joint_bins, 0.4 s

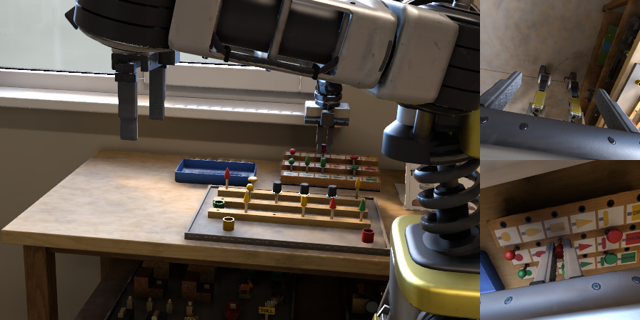R joints 65 99 -109 58 -64 52 -142, 170 -740 81, 1 -10 -99, -100 -8 0, 12. L joints 101 27 -86 104 -78 96 -102, 399 64 314, 0 0 -100, 0 -100 0, 110. Torso joints 460. Base. Camera 148 847 502, 14 -95 -28, -99 -16 4

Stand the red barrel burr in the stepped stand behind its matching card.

126 124 122 124 135 123 125 17 128 128 128 128 128 128 128 255 128 128 128 128
